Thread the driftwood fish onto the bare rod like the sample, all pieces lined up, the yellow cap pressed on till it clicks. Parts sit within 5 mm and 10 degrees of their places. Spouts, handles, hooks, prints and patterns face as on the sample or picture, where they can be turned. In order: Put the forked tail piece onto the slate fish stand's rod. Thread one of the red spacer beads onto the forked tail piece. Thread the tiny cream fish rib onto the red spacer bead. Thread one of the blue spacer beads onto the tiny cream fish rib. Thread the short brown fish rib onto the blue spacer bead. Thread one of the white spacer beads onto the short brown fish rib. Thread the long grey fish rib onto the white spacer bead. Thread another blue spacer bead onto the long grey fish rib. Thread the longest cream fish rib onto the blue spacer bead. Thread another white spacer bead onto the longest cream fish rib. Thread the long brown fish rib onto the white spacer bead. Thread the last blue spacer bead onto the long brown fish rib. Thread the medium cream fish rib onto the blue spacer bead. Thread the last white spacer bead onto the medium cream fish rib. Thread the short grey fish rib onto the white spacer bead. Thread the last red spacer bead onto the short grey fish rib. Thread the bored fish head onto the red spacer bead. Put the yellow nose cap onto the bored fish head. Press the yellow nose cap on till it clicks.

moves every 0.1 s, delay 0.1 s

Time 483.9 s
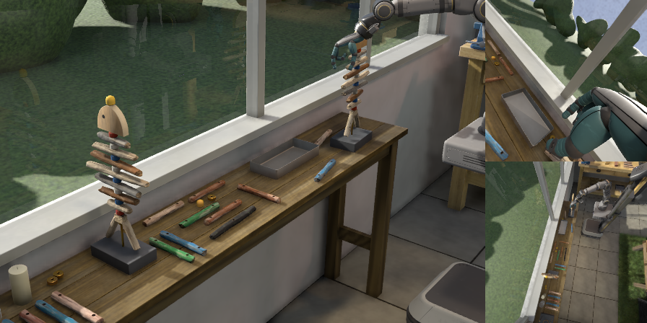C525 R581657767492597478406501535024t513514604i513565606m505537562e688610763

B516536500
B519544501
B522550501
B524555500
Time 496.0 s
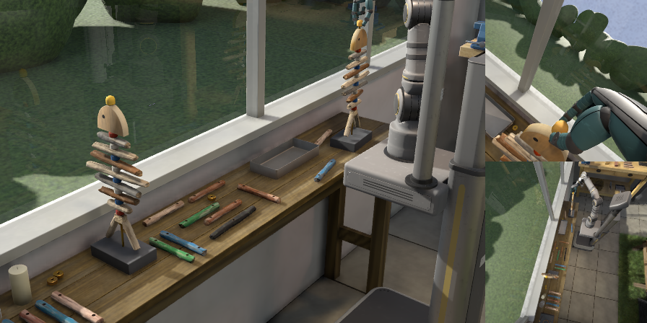C525 R600629800485597479418500557009t514523604i513551606m506537553e629604722

hold
R500501501t500510498i502489497
R499502501t500503499i501496499
Rt500499500i500501500
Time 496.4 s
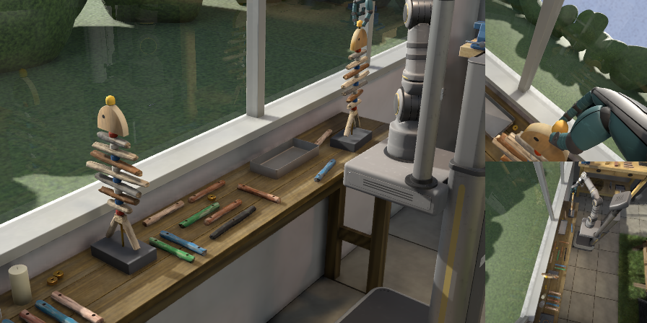C525 R600630800485597479418500557009t513523604i513551606m506537553e629604722

Rt500499500
Rt500499500i499502500
R500499501t500498500i499502500
R500497501t500494500i499507499m500500502
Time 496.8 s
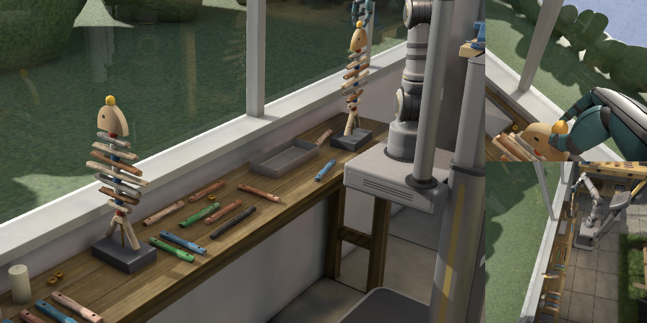C525 R600630800485597479418500557012t513521604i513553606m506537553e629604722

R500494500t500493500i500509499
R500489500t500496500i500507499m500500504
R500485500t499500500m500500505
R499483501t500502500m500500505
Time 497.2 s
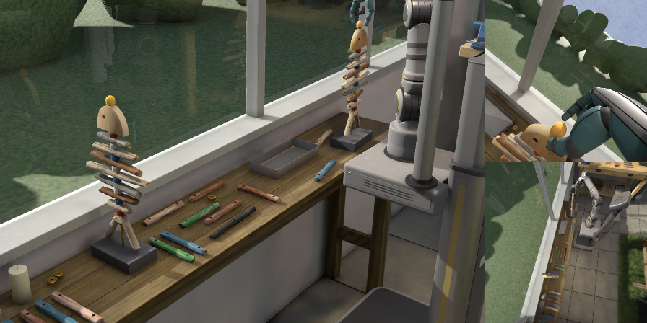C525 R600628800485597479418500557022t513515604i512561605m506537555e629604722

R499484501m500500505
Rm500499504
R500495500i500499500
hold
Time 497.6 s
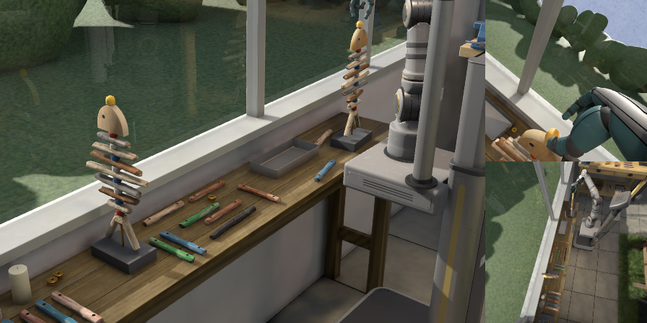C525 R600623800485597479418500557020t513517604i512562605m506537561e629605724

hold
hold
Rt503502500i500504500m500500501
Rt524514498i500517500m499501512
Rt540531488i503541491m498525538
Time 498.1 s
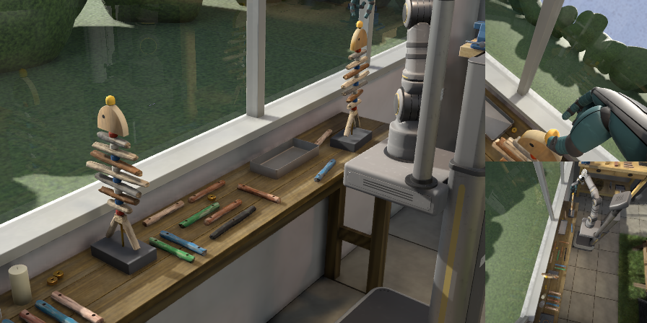C525 R600622800485597479418500557019t515518605i512564605m506536563e629605724

Rt539546474i506547482m498569536
Rt517553464i509536480m499585511
Rt494543468i507520484m500563488
Rt490523482
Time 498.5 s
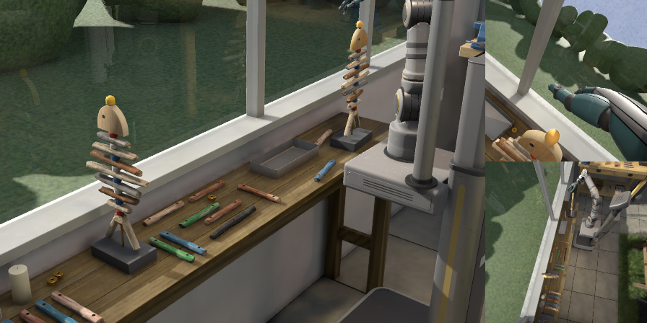C525 R600622800485597479418500557029t561570574i519614588m503610601e629605724

Rt494506496i501501500m500506495
Rt499494505i495481515m500485509
Rt494482510i492454525m500444512
Rt484472509i493437519m501420485
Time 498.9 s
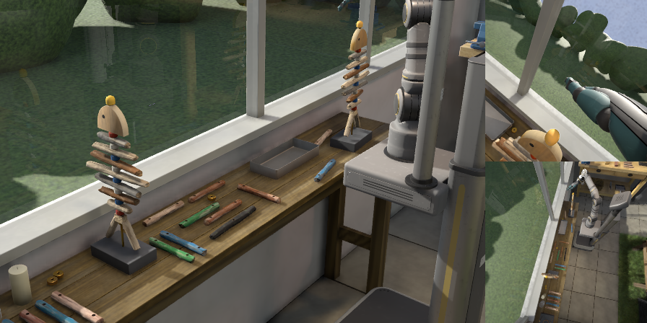C525 R600622800485597479418500557017t551580568i518608594m503613598e629605724

Rt474465500i498442506m502436464
Rt476471494i501466499m501471464
Ri501487498m501493483
Rt491490498i500497499m500498494
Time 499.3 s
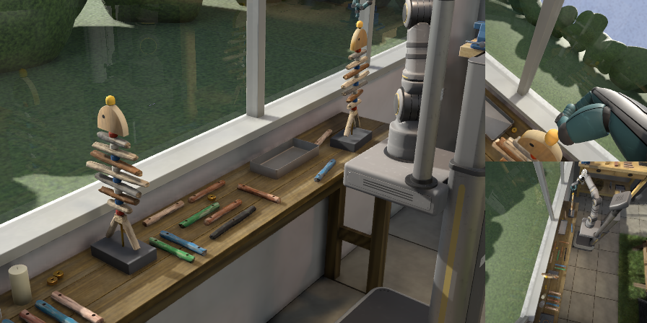C525 R600622800485597479418500557000t523541570i514545606m505537567e629605724

Rt496498498i500497499m500499495
R500502501t498498498i500496499
R501505502
R501508503t499499499
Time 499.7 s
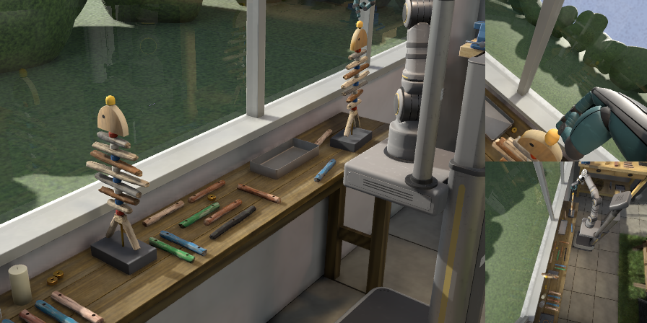C525 R600623800485597479418500557000t518538568i514542605m505536562e629605724

R501509503
R500508502
R499507501
R499507500
